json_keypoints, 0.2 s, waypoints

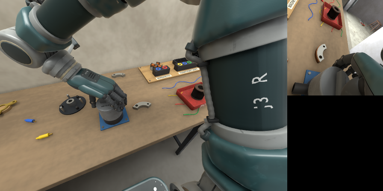R 387 7 86, -1 0 -100, -35 -94 1, 82, tips 4 -3 124, 25 93 126, 8 96 126, -13 93 121, -27 91 108. Base. Head -20 45. Camera 129 -29 352, 66 -24 -71, -34 -94 0
{"arm": {"points": [388.4, 7.7, 206.2, 404.8, 55.4, 85.9, 369.3, -40.7, 86.6], "thumb": [4.2, -2.8, 123.8], "index": [25.2, 93.0, 125.9], "middle": [7.9, 96.3, 125.8], "ring": [-12.8, 92.9, 121.2], "little": [-27.1, 90.9, 108.4]}, "base": [0.0, 0.0, 0.000], "head": [-0.350, 0.784]}

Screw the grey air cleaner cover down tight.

{"arm": {"points": [390.0, 7.8, 219.9, 399.7, 64.1, 99.5, 377.3, -49.7, 100.4], "thumb": [12.6, -11.6, 122.7], "index": [22.2, 103.3, 124.9], "middle": [5.0, 106.1, 125.8], "ring": [-12.8, 107.1, 121.1], "little": [-27.8, 104.1, 101.9]}, "base": [0.1, 0.0, 0.000]}
